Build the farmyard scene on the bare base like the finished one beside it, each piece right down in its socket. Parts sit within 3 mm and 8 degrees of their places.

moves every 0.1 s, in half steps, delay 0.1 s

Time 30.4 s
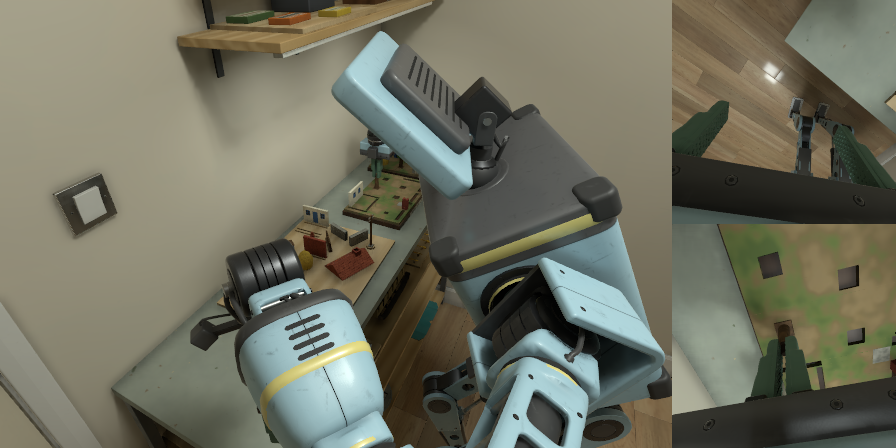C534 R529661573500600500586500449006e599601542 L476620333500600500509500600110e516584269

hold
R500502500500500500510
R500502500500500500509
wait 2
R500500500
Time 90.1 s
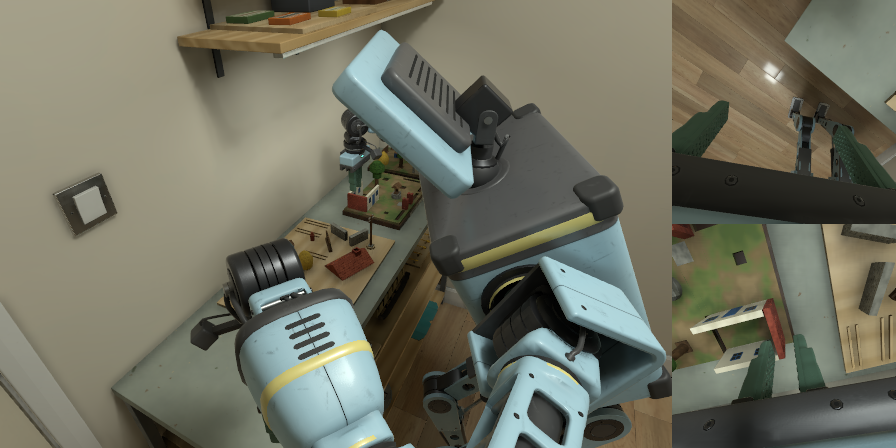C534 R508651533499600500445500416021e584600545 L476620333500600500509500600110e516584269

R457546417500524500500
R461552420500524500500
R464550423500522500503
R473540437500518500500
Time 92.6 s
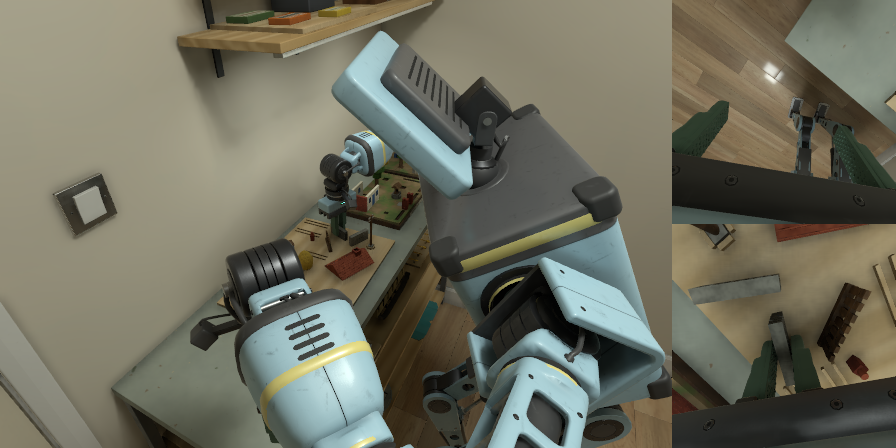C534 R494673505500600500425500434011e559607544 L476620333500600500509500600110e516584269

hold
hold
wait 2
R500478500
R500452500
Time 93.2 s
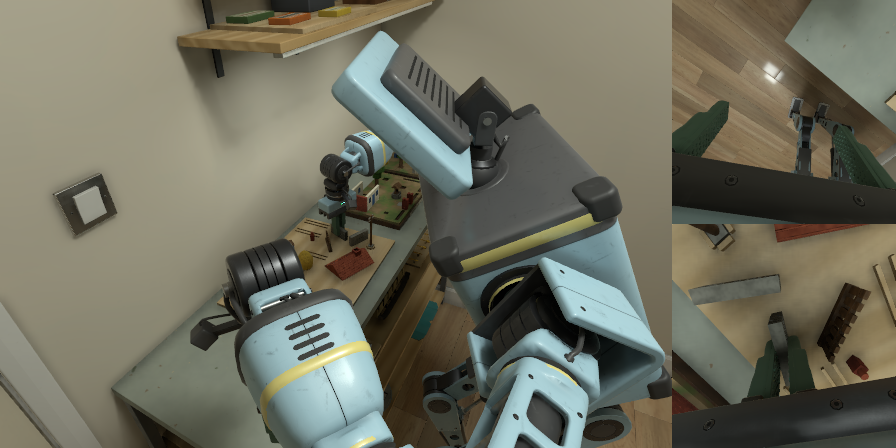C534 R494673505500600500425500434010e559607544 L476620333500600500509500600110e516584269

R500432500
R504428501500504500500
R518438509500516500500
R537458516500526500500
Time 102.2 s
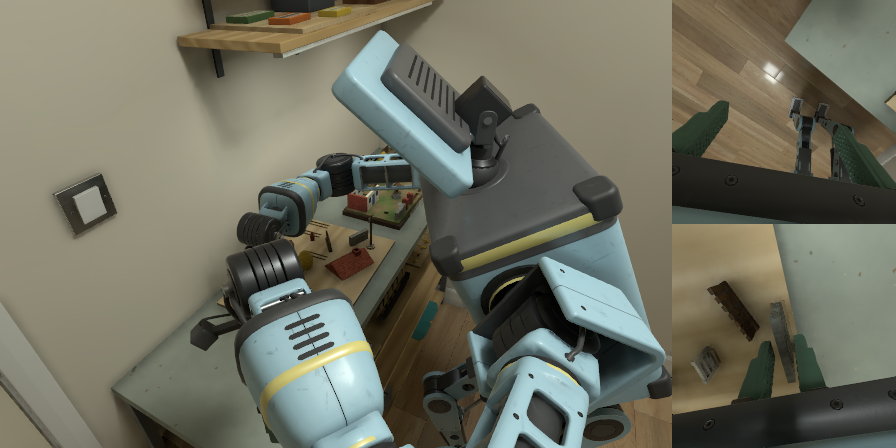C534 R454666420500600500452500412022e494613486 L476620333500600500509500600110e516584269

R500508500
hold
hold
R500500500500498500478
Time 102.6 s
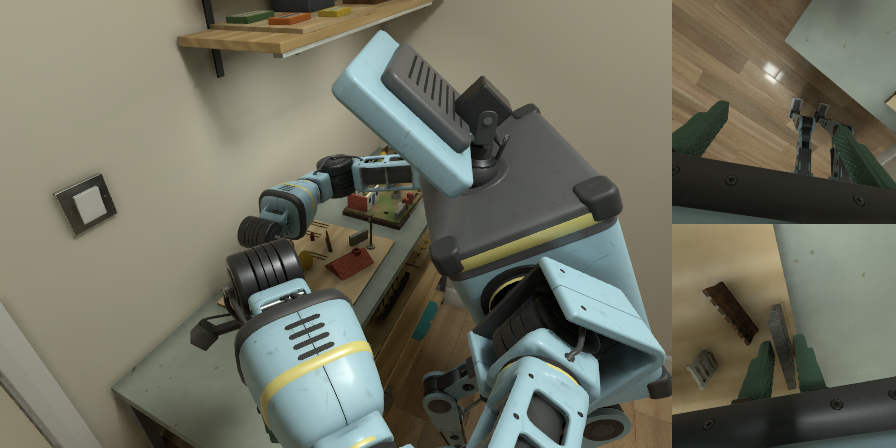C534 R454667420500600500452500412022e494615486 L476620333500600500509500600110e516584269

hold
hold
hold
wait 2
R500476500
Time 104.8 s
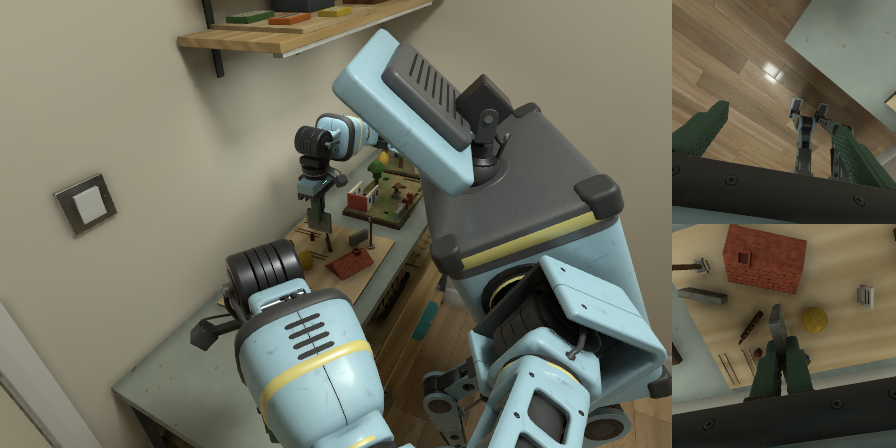C534 R483641479499600500452500412007e533603535 L476620333500600500509500600110e516583269

R546486594
R546484594
R544484594
R544486594500502500500
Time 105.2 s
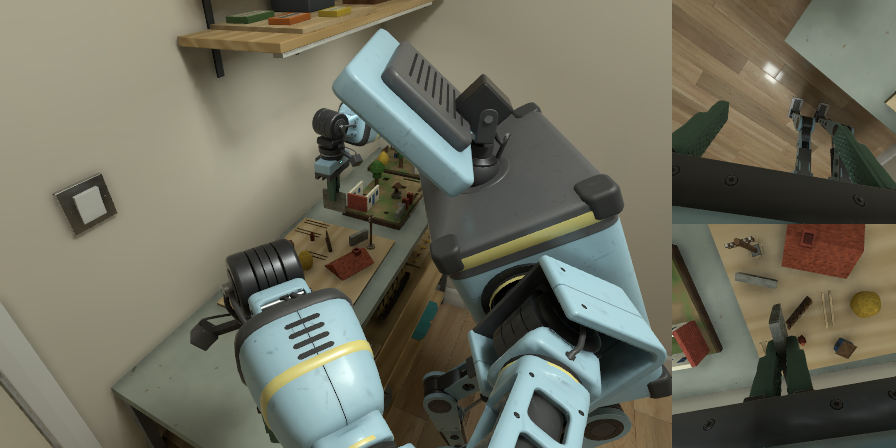C534 R493638499500600500451500413007e553602543 L476620333500600500509500600110e516583269

R546486593
R548484595
R548486595
R546486594e566496499
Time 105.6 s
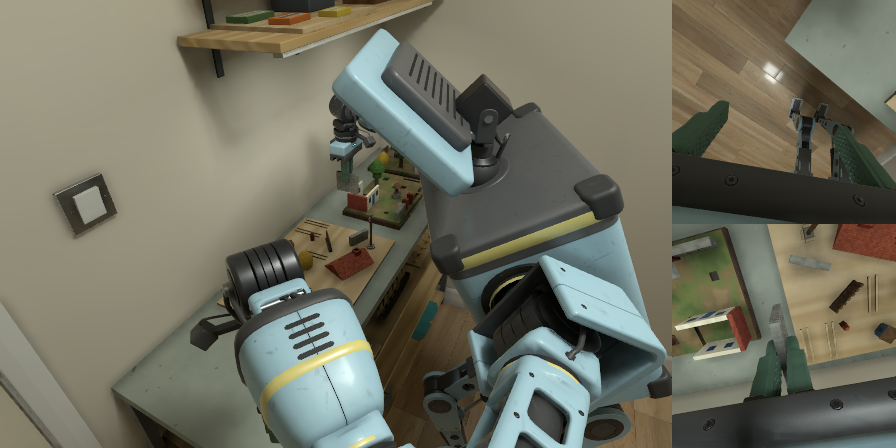C534 R503634520500600500450500413007e573600546 L476620333500600500509500600110e516583269

R545484596e559502497
R546484594500502500500
R546486594
R546494594
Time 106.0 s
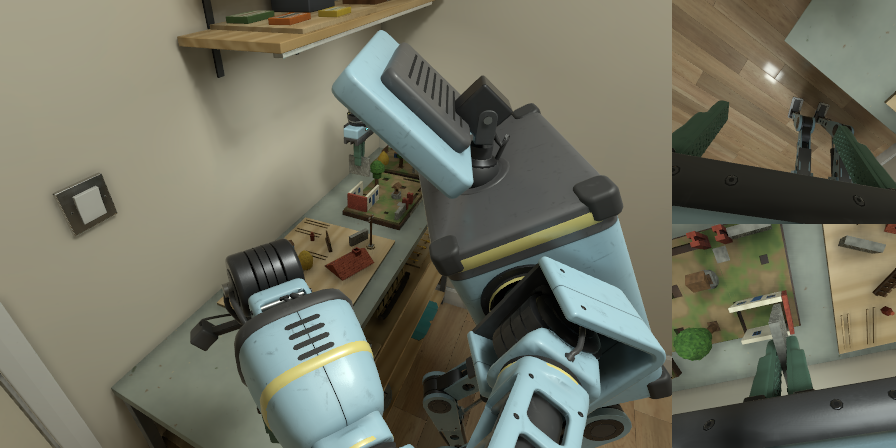C534 R513631541499600500450499413007e587599545 L476620333500600500509500600110e516583269

R543504588
R531532564
R518562536
R507576514e520506495
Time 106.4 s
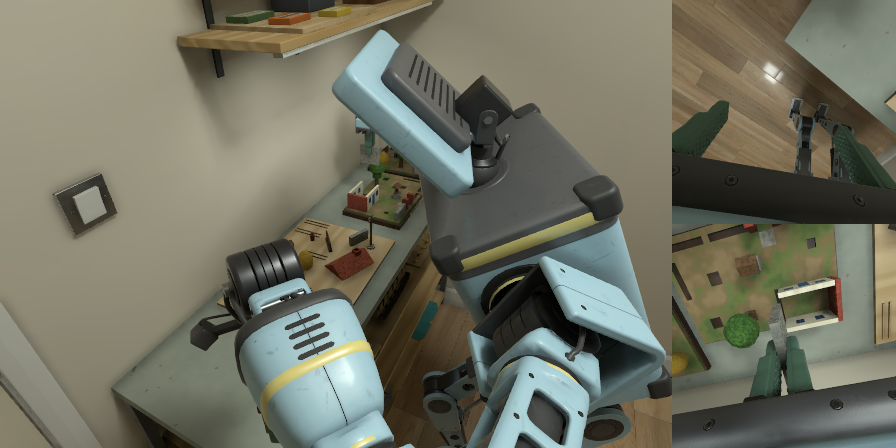C534 R522633559500600500450499414007e595598543 L476620333500600500509500600110e516583269

R501580502e511506497
R498580500e504504499
R500580498e504502499
R500566500
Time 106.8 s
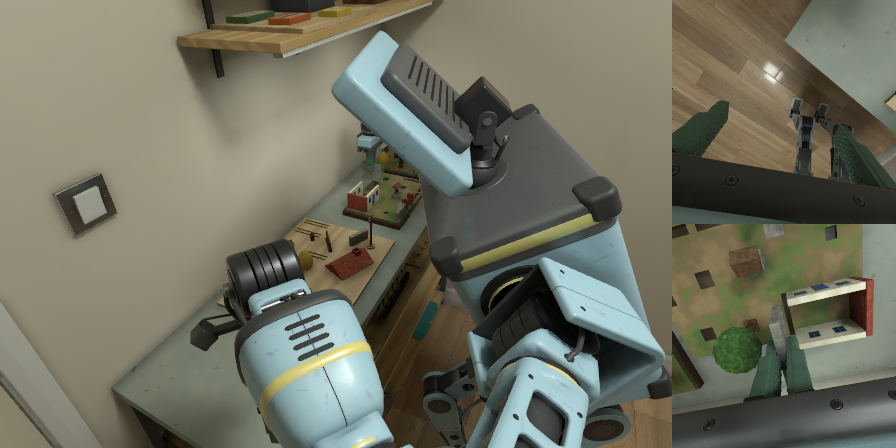C534 R523650560500600500450500414007e598599542 L476620333500600500509500600110e516584269

R500550500
R500526500
hold
hold
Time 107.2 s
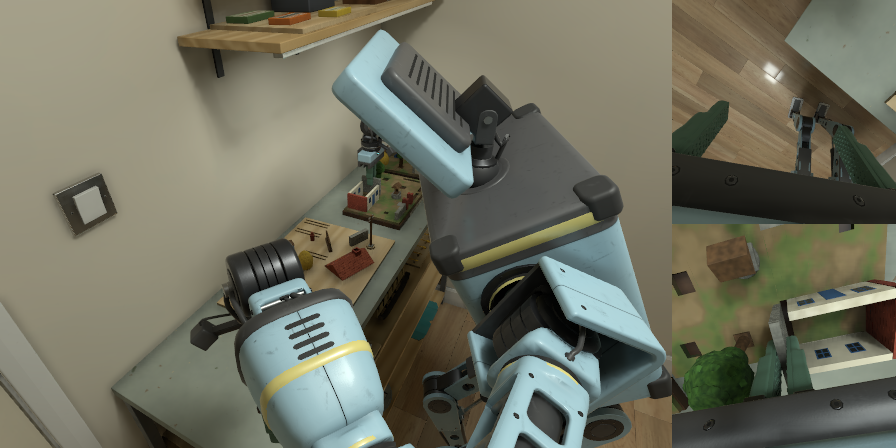C534 R523661560500600500450500414007e597599542 L476620333500600500509500600110e516583269

R500500500
hold
R499502498
R496502493
R496502491
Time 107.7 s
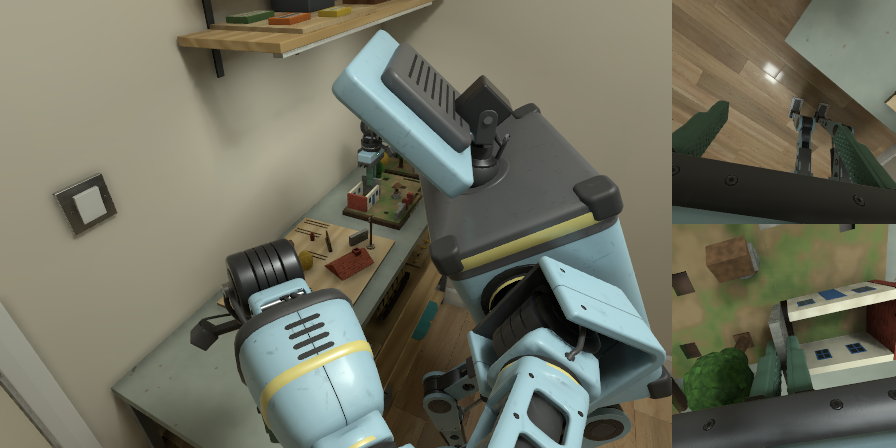C534 R523662560500600500450500414007e598599542 L476620333500600500509500600110e516583269

R496502493
R497504495
R500508498
R500510500
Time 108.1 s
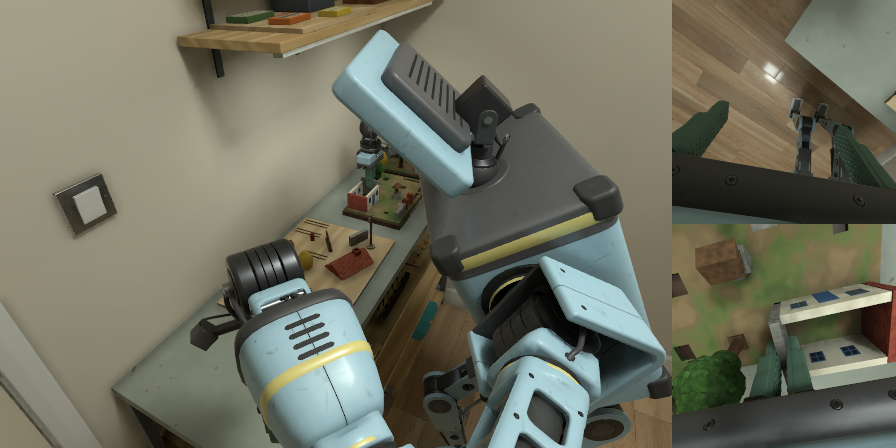C534 R522662559500600500450500414007e597599542 L476620333500600500509500600110e516583269

R500510500
R500510500
R500510500
R500506500
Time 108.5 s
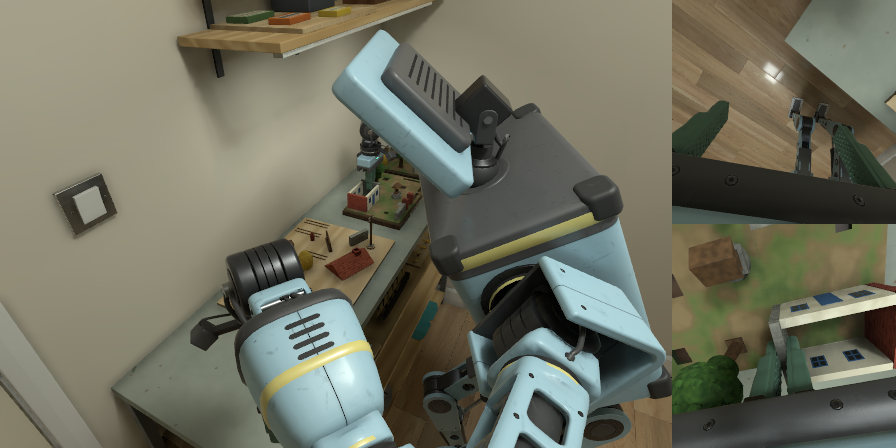C534 R522665559499600500450500414007e597599542 L476620333500600500509500600110e516583269

hold
hold
R500502500500500500510
R500502500500500500509
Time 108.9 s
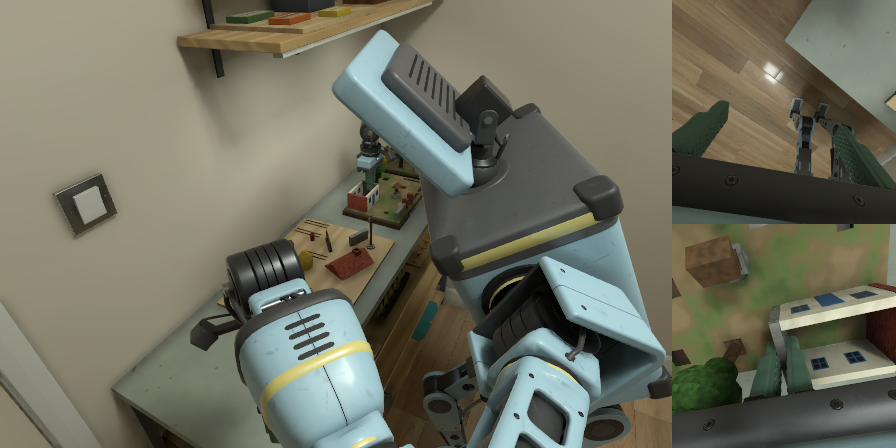C534 R522665559499600500450500414008e597599542 L476620333500600500509500600110e516583269

hold
hold
R500496500
R500492500
R500482500
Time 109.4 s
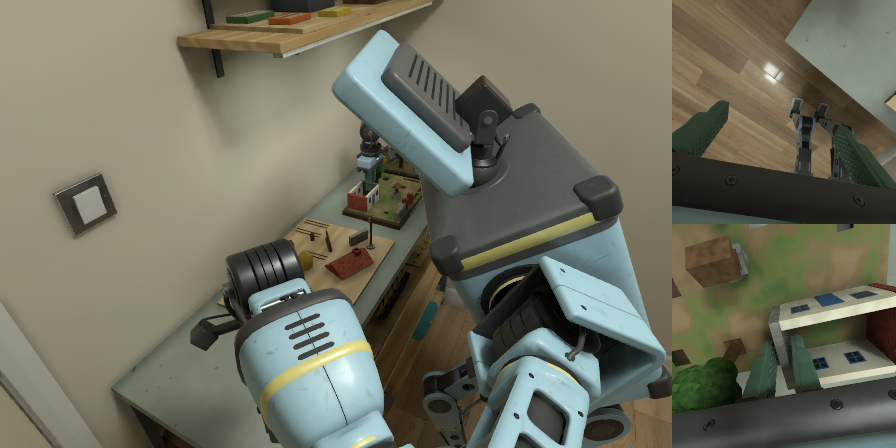C534 R522665559499600500450500414016e597599542 L476620333500600500509500600110e516583269

R500468500
R498450500
R497434497e500502500
R486438476e493506502
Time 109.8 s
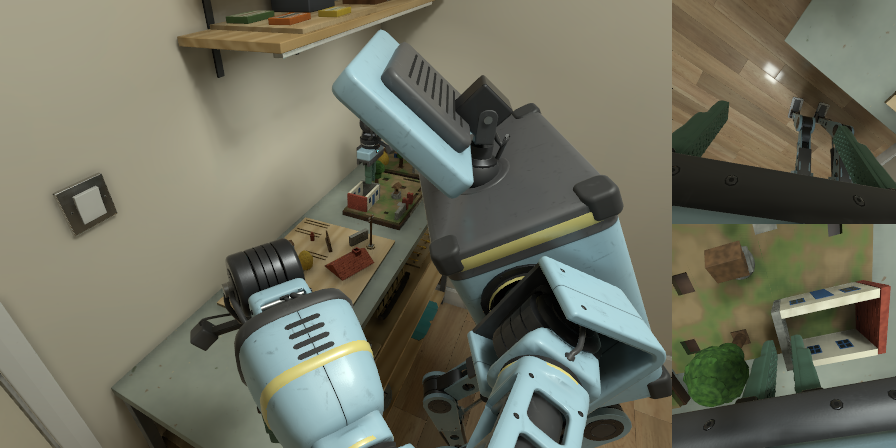C534 R522656559499600500450500414016e597598542 L476620333500600500509500600110e516583269

R470458441e478508507
R456482416
R451500409
R452508407
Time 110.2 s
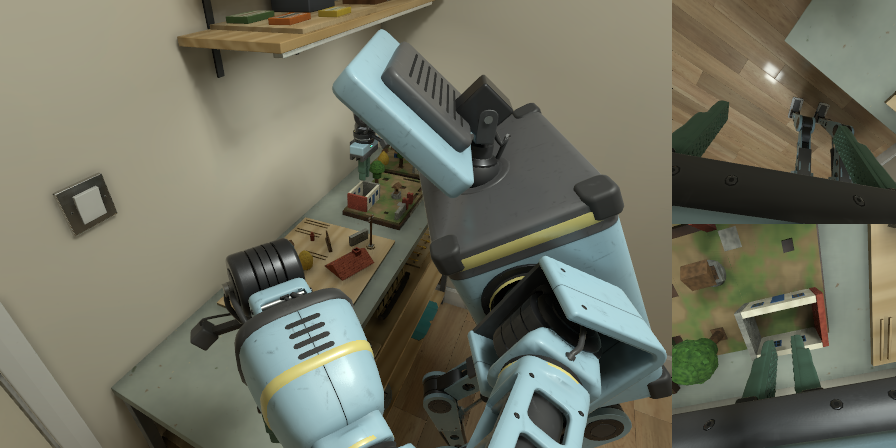C534 R515649545499600500450500414016e593600543 L476620333500600500509500600110e516583269

R452508407500498500500
R452508407
R452508407
R452508407
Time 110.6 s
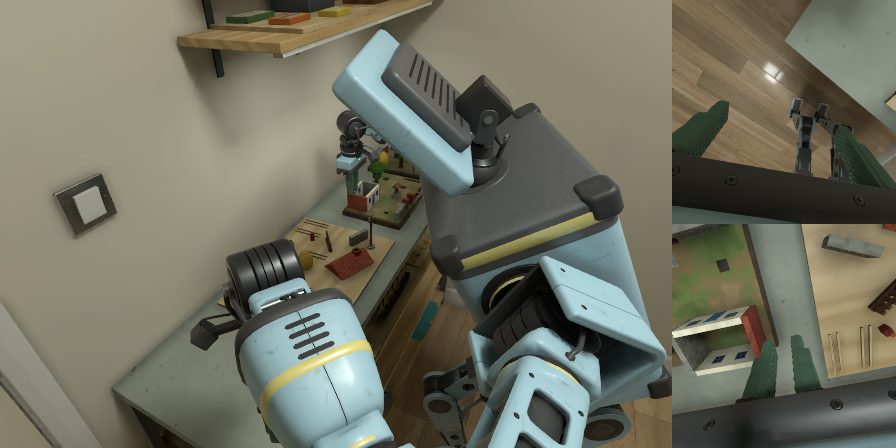C534 R505651525500600501450501413016e581600545 L476620333500600500509500600110e516583269

R453508409498498500500
R454508407
R452508407
R451508409e406506480
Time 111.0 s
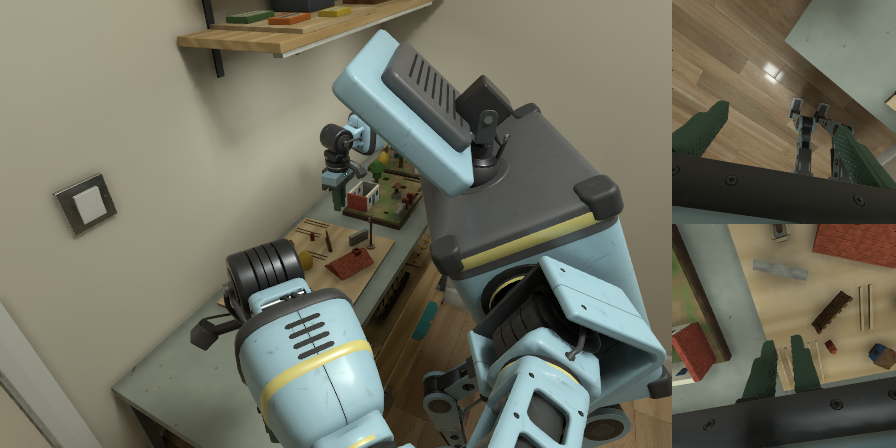C534 R494652505500600500451500413016e562603545 L476620333500600500509500600110e516583269

R451508409
R452506407
R454508407500498500500
R452508407
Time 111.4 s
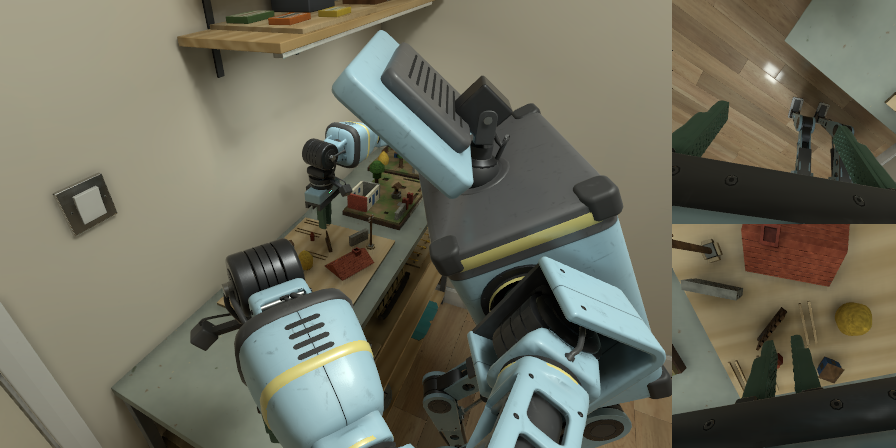C534 R484654485500600500451500413016e541605539 L476620333500600500509500600110e516584269

R452508407
R453510409e418504442
R453514409e423502437
R454524414500498502500
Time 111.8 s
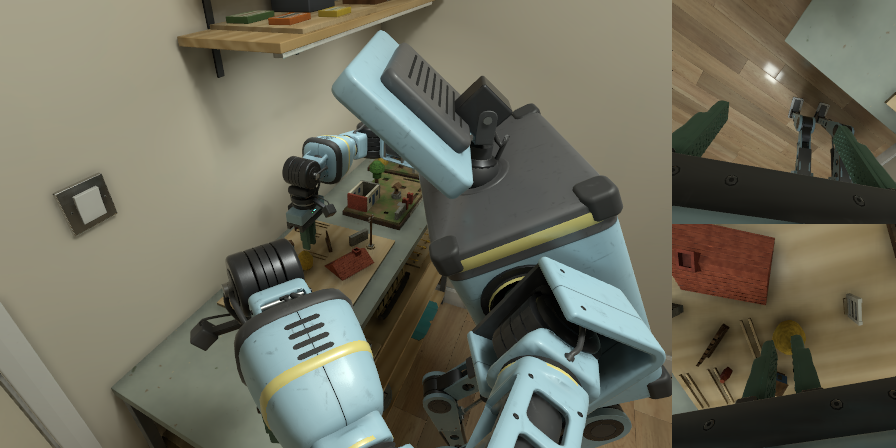C534 R473656464501600500452501412016e521607527 L476620333500600500509500600110e516584269

R458536421
R468538434
R475530452
R485520471
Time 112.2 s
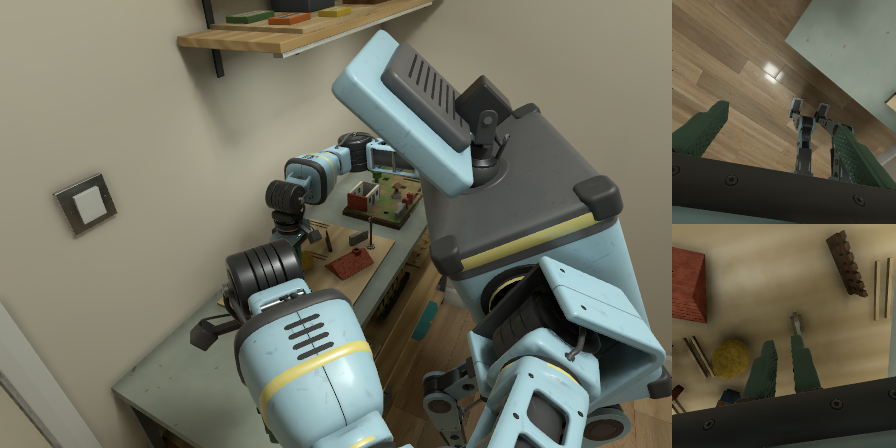C534 R465663448500600500453500412016e508611513 L476620333500600500509500600110e516583269

R493508488
hold
hold
R500516500
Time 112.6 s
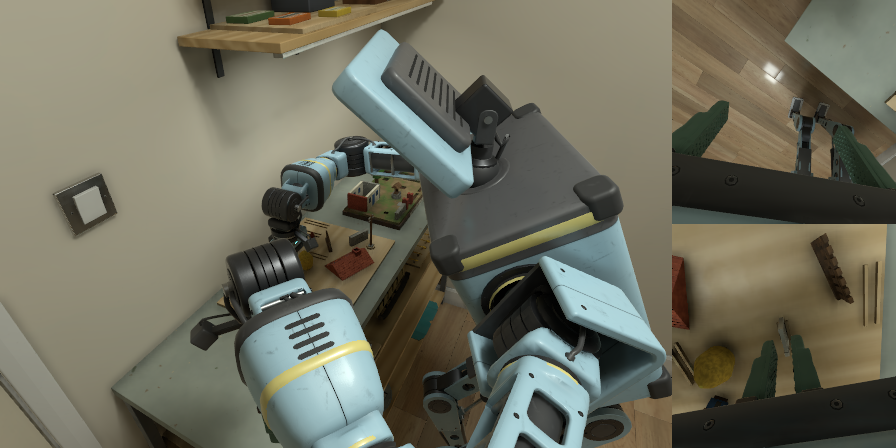C534 R463665446500600500453500412016e506612510 L476620333500600500510500600110e516583269

R500530500
R500518500
R500496500
R500494500
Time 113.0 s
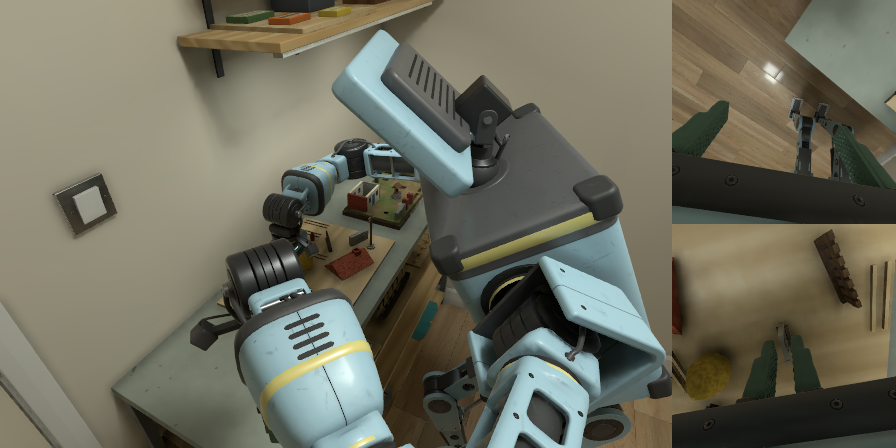C534 R463669446500600500453500412016e506614510 L476620333500600500509500600110e516583269

R500504500
R500506502500500500484
hold
R500500500
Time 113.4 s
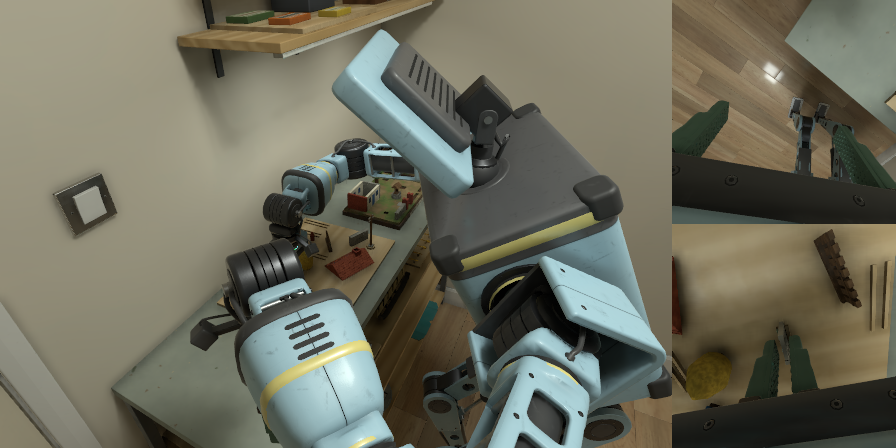C534 R463669446500600500453500412005e506614510 L476620333500600500509500600110e516583269

hold
hold
hold
R501478502500498500500
R508454508500496500500
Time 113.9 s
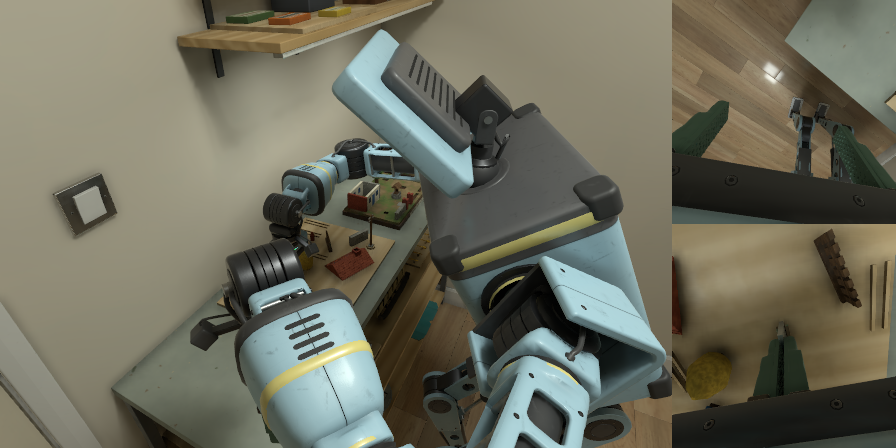C534 R464669446500600500453500412003e506614510 L476620333500600500509500600110e516583269

R529446530500486500500
R552450555500476500500
R561450567500470500500
R566456571500468498500e564472566
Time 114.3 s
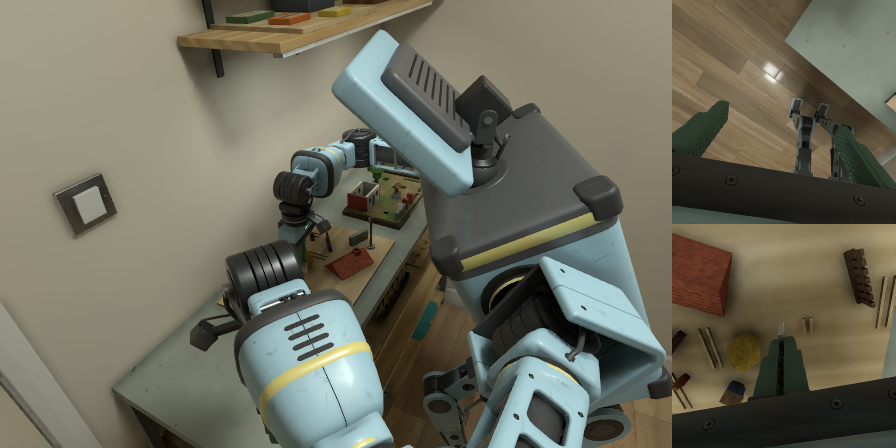C534 R471657454499600500465499407003e511609517 L476620333500600500509500600110e516583269

R570470574500464498500e572478564
R573486577500464498500e586488566
R575494579500464498500
R573498577500464498500
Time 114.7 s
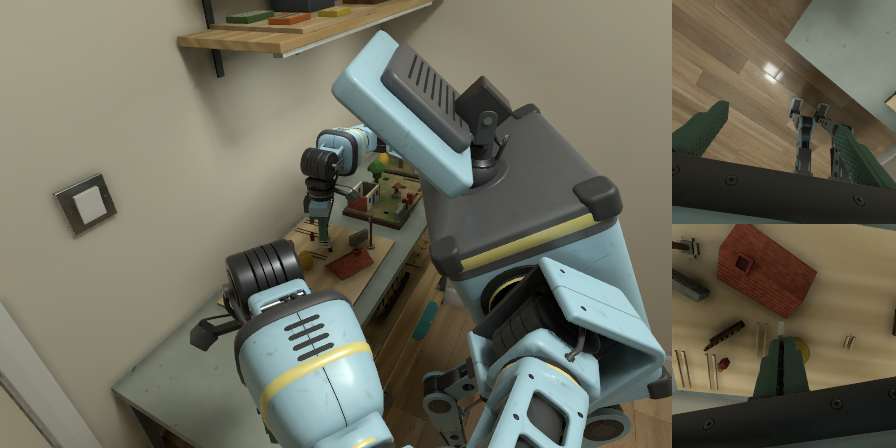C534 R487651471499600500490500400003e528605532 L476620333500600500509500600110e516584269

R573500577500464498500
R573500577500464498500
R573498579500462498500
R573498579500462500500
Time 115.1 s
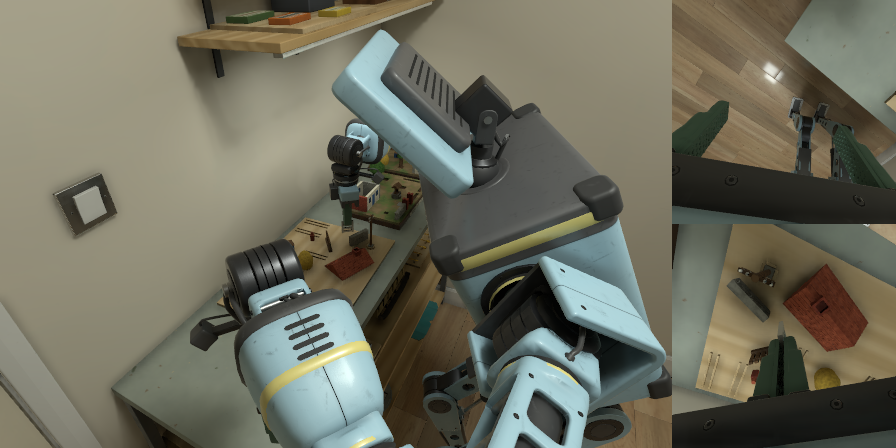C534 R503651487500600500518500402003e552604543 L476620333500600500509500600110e516583269

R573498577500464500500
R573498577500464500500
R573498579500462500500e633490489
R573498577500464498500e628490477
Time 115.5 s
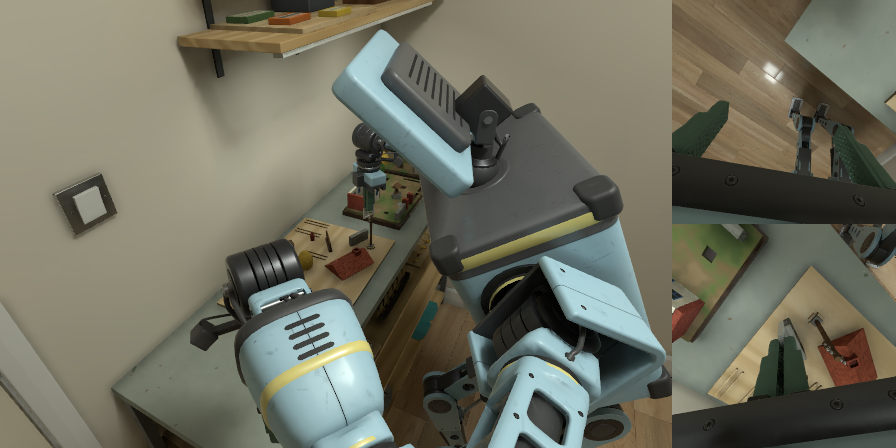C534 R519651504499600500544500410003e581600545 L476620333500600500509500600110e516583269

R573498579500464498500e618490468
R573498579500462498500e613492461
R573498579500462500500e603494454
R573502577500464500500e589494451
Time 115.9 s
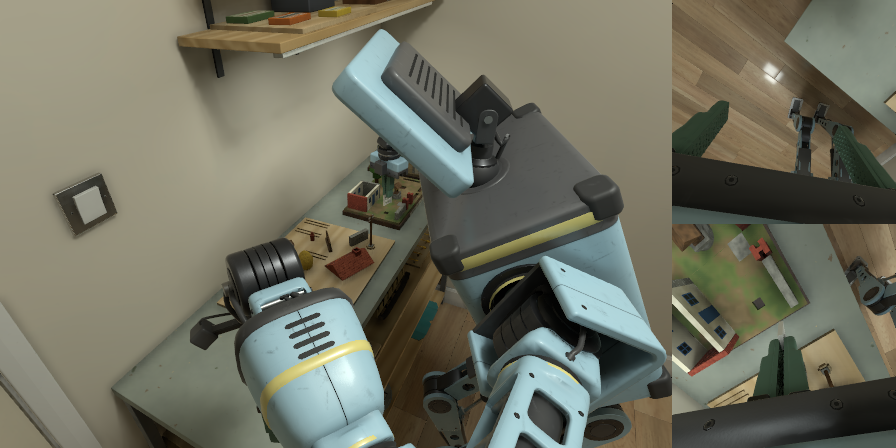C534 R535651522500600499567500426003e607598539 L476620333500600500509500600110e516583269

R569502576500464500500e578498452
R565506568502466500500e561500456
R547514549502476500500e543502468
R529520530500484498500e523500483
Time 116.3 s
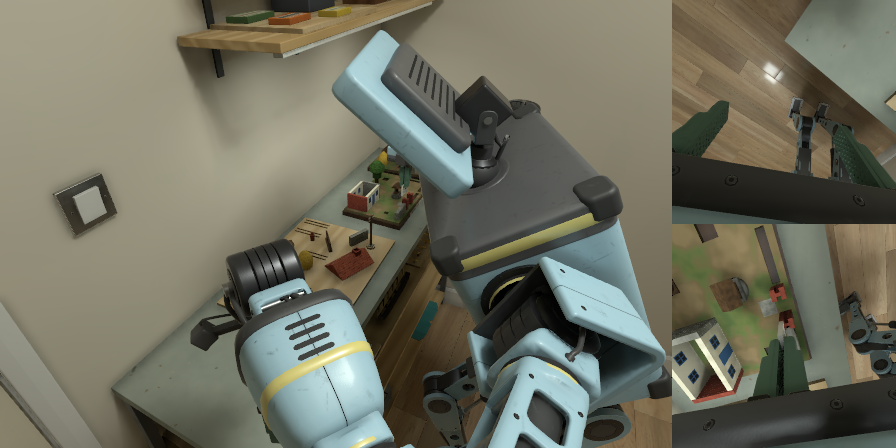C534 R549651537499600500583501445003e625598528 L476620333500600500509500600110e516584269

R512514516500492498500e510504494
R503504505e502502499
hold
hold
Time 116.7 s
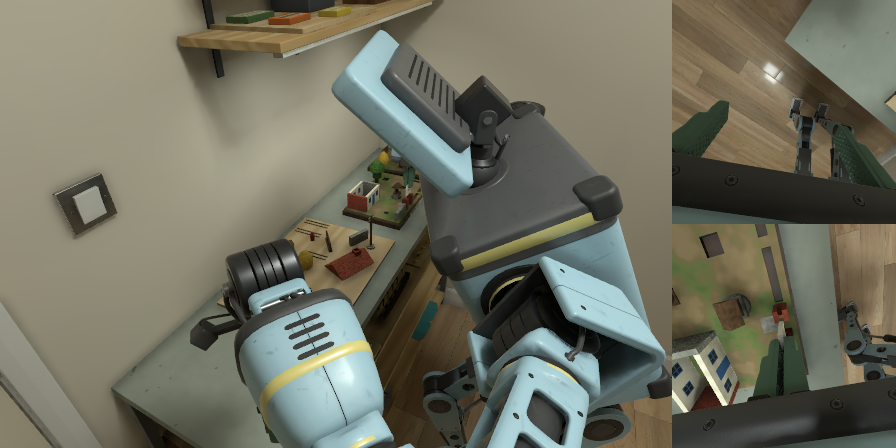C534 R552654540500600500586500449003e628598526 L476620333500600500509500600110e516584269

R500500500
R500504500
R500506500
R500506500
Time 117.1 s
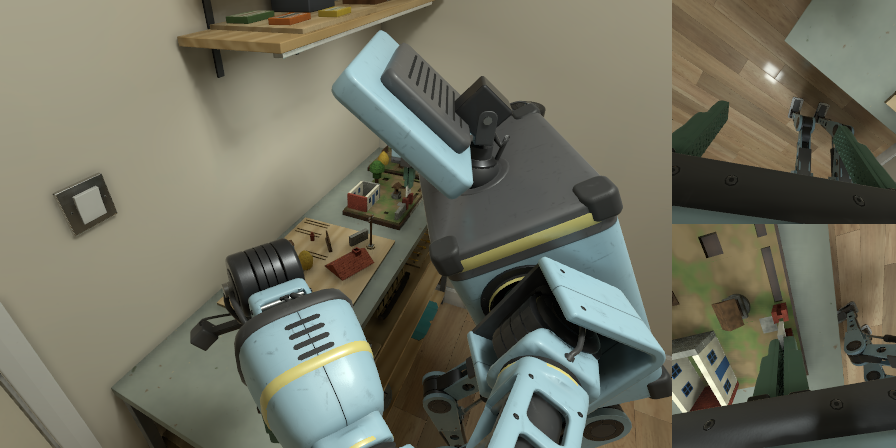C534 R552654540500600500586500449003e628598526 L476620333500600500509500600110e516584269

R500508500
R500510500
R500510500
R500510500
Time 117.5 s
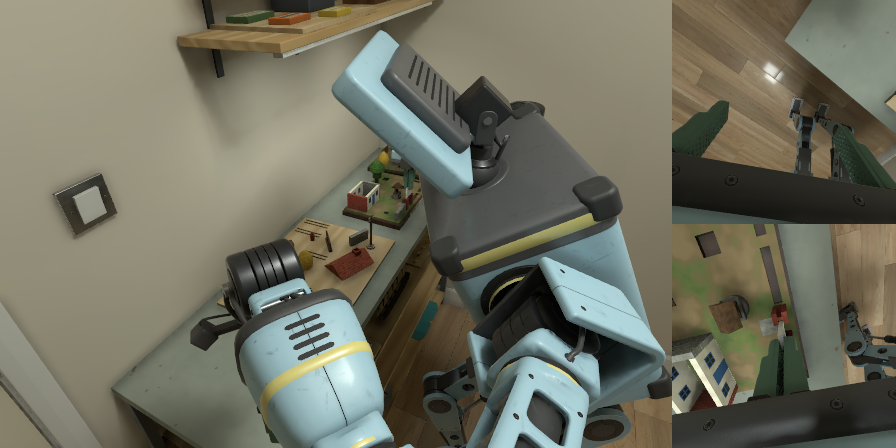C534 R552656540500600500586500449003e628598526 L476620333500600500509500600110e516584269

R500512500
R500512500
R500510500
R500510500
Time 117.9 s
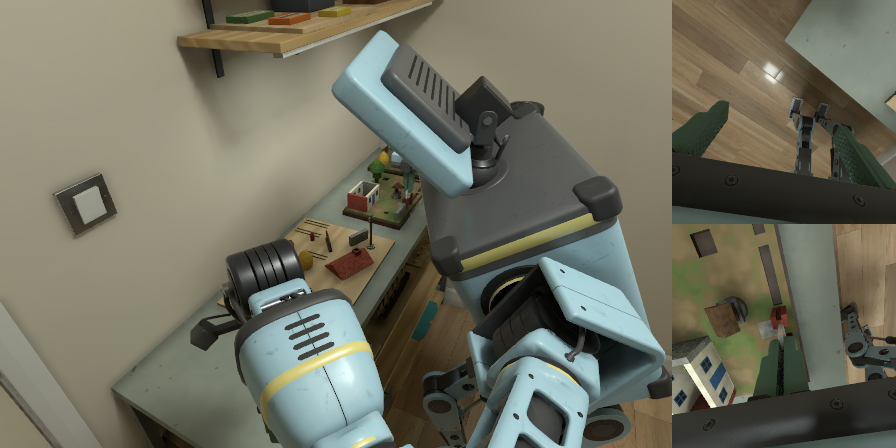C534 R552659540500600500586500449003e628598526 L476620333500600500509500600110e516584269

R500512500
R500512500
R500512500
R500510500
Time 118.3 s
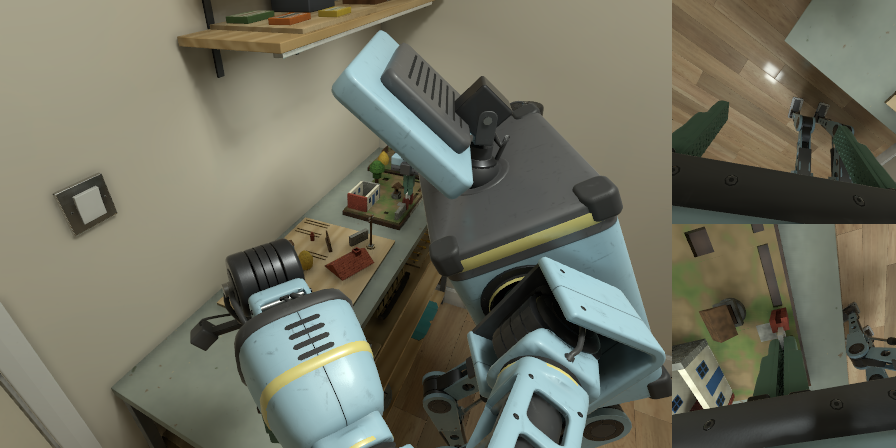C534 R552661540500600500586500449003e627598526 L476620333500600500509500600110e516584269

R500510500
R500512500
R500510500e498508501
hold
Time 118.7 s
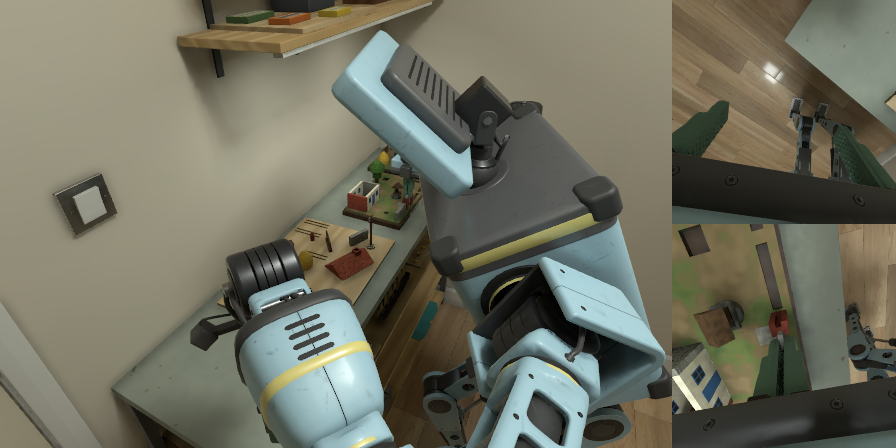C534 R552664540500600500586500449003e627598526 L476620333500600500509500600110e516584269

hold
R500502500500500500510
hold
hold
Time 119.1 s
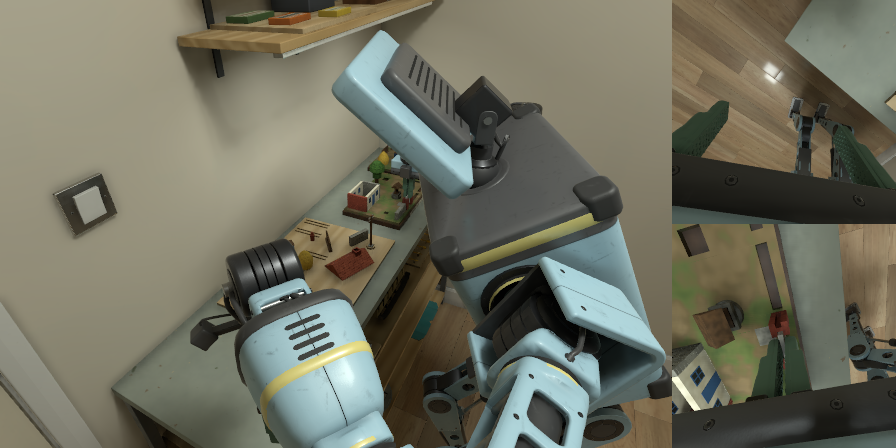C534 R552664540500600500586500449012e627599526 L476620333500600500509500600110e516584269

hold
R500498500
R500494500
R498488500
R495476495
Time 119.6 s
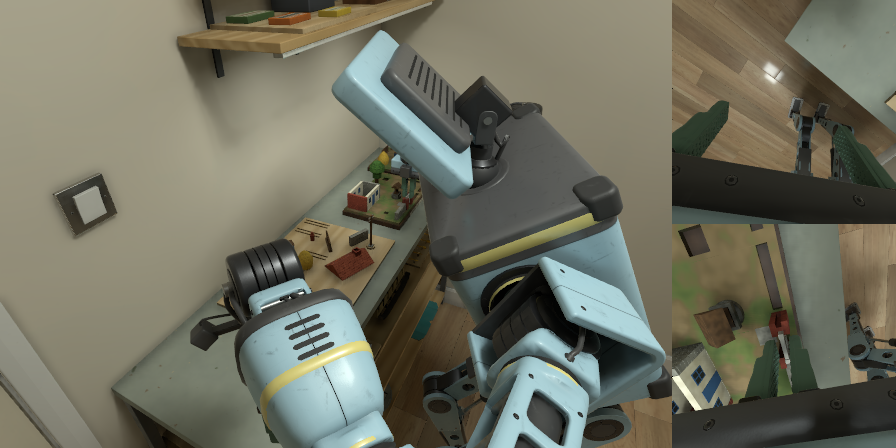C534 R552663540500600500586500449013e627599526 L476620333500600500509500600110e516584269

R487466486500502500506
R463464466500508500500
R438464443500512500510e449502538
R429466432500512500500e432508547
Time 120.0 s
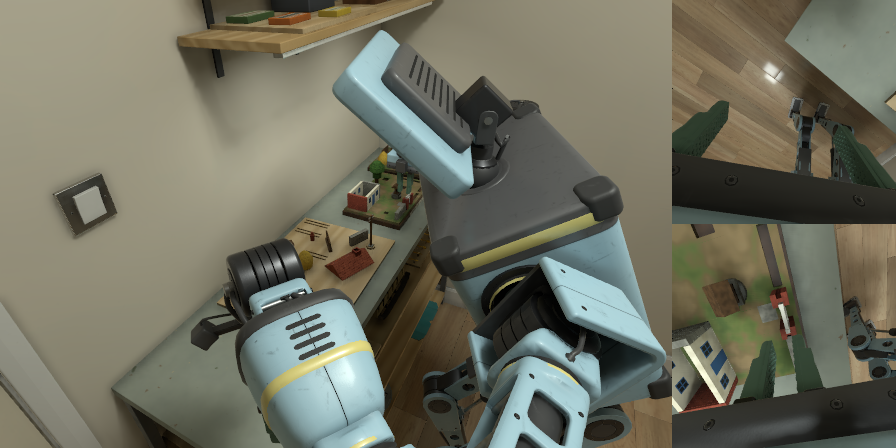C534 R546656534500600500584500446023e625598528 L476620333500600500509500600110e516584269

R428468428500512500506e422504548
R429468424500514500500e405506548
R431468422498514500500
R432466420500514500500
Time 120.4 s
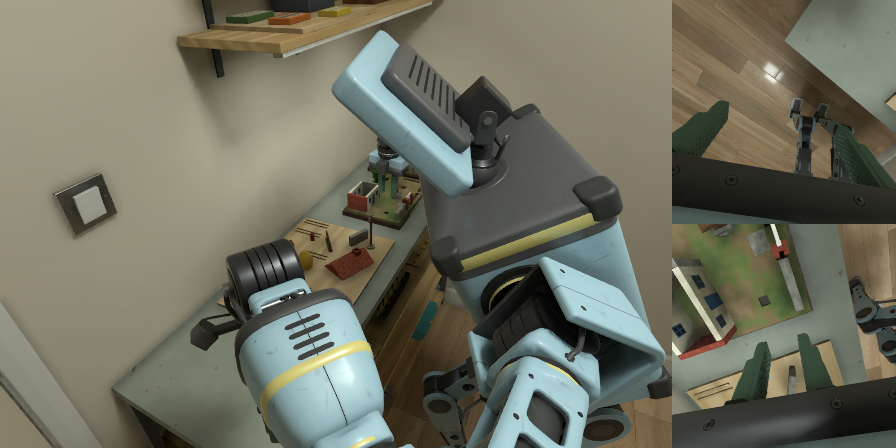C534 R531649518500600500578500438029e607599539 L476620333500600500509500600110e516584269

R435468417500514500500
R440468414500514500500
R442470413498514500503
R448480412498514500500
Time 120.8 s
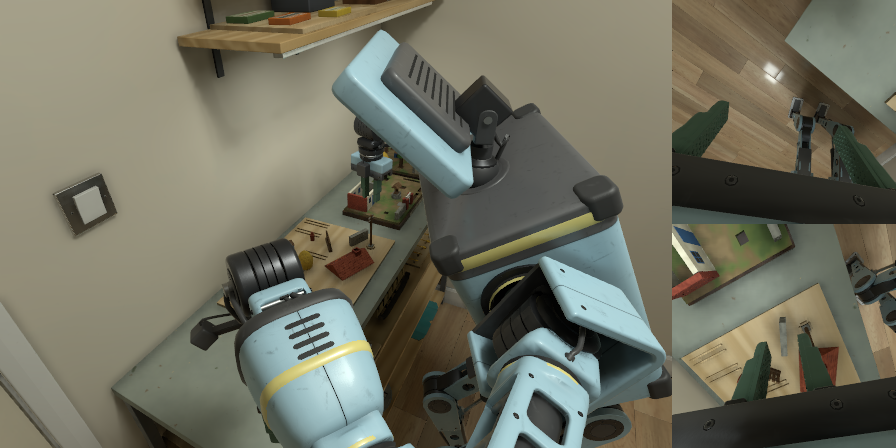C534 R517641500500600501572500430030e581600545 L476620333500600500509500600110e516583269

R457498412500514502500
R469534420500512502500e405504484
R480568433500510500500e429516486
R485584447500508500500e440528483
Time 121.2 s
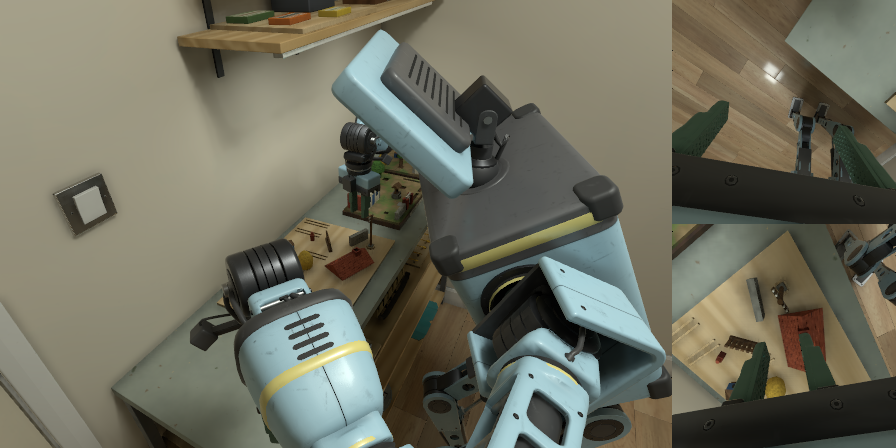C534 R509645482500600500565500424032e556601544 L476620333500600500509500600110e516583269

R491588456500506500500e453532484
R494572467
R497550479498502501500
R499526489
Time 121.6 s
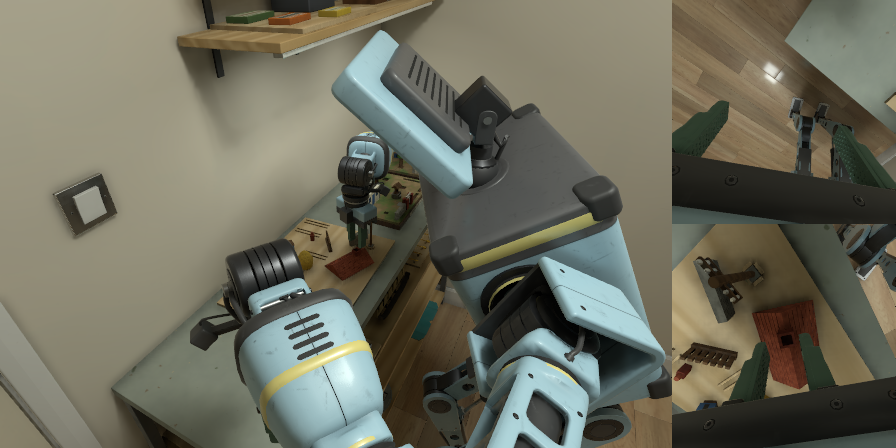C534 R507662473500600500562500421032e545607540 L476620333500600500509500600110e516584269

hold
hold
hold
hold
R500512502
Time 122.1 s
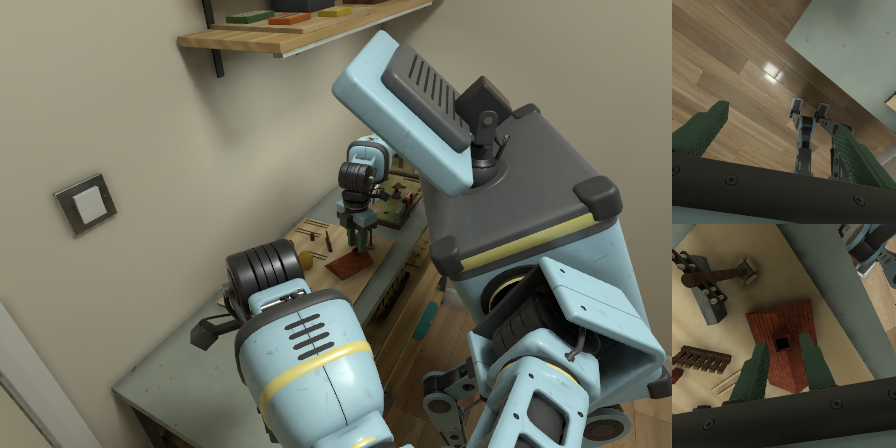C534 R506664473500600499561500421032e544609540 L476620333500600500509500600110e516584269

R500524502
R500520502
R500512500502502500500
R500510500
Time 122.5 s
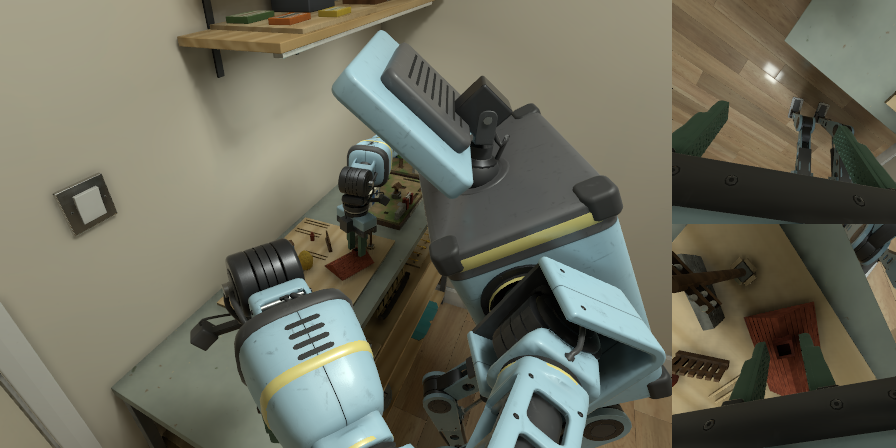C534 R506667473500600500561500421032e544610540 L476620333500600500509500600110e516584269

R500510500
hold
R500502500
R500500500500500500475
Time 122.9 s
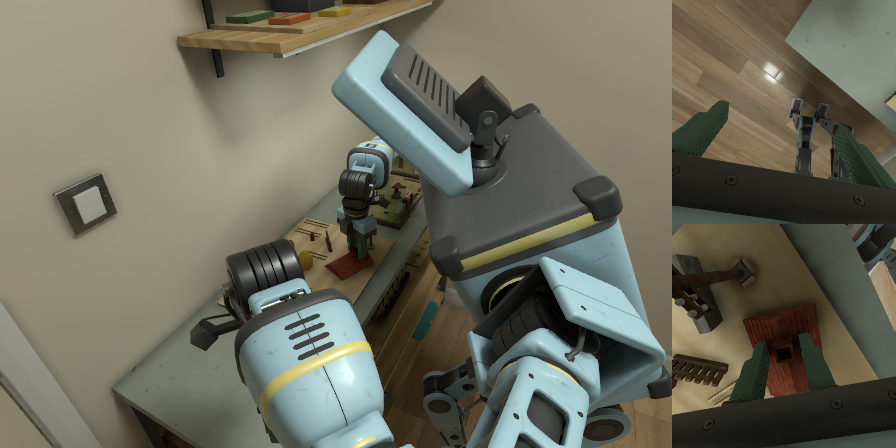C534 R506669473500600500561501420032e544611540 L476620333500600500509500600110e516584269

hold
R500500500
hold
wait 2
R500482500
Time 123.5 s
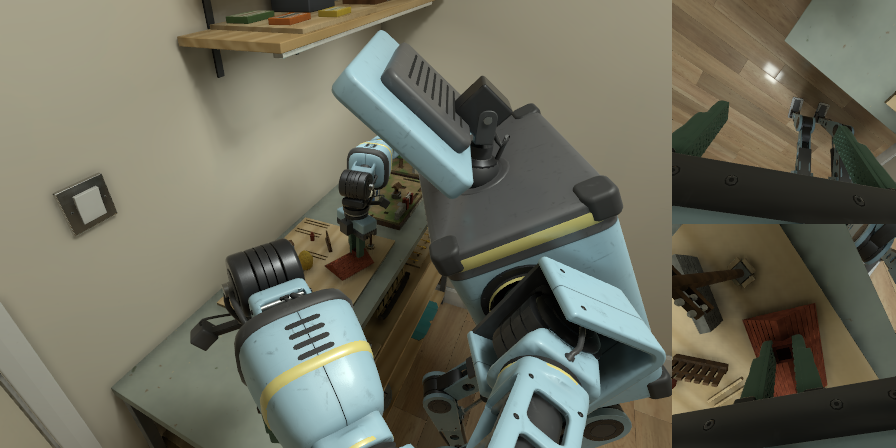C534 R506669473500600500561501420018e544611540 L476620333500600500509500600110e516584269

R500462500
R500446500
R500436500
R500422500
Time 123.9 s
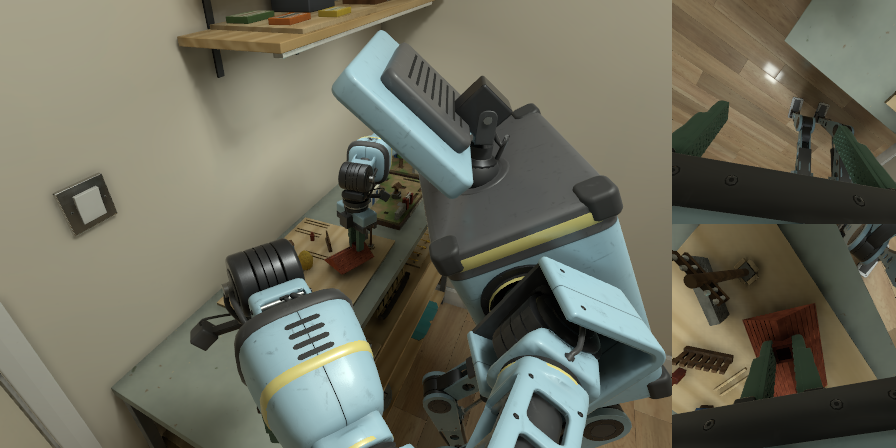C534 R506662473499600500561501420018e544608540 L476620333500600500509500600110e516584269

R498410500
R498408500e490460498
R500412500
R500430500
